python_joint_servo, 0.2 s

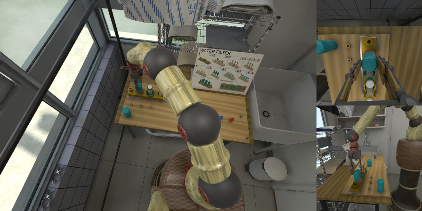R joints -31 50 25 59 0 45 125, 658 375 145, 0 0 -100, 100 -8 0, 52. Torso joints 400. Base. Camera 43 201 1069, 44 2 -90, 5 -100 0
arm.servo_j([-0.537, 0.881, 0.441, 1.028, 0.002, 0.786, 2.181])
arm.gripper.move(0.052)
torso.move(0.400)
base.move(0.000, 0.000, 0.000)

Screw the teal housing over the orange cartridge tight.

arm.servo_j([-0.537, 0.883, 0.439, 1.025, 0.002, 0.789, 2.199])
arm.gripper.move(0.046)
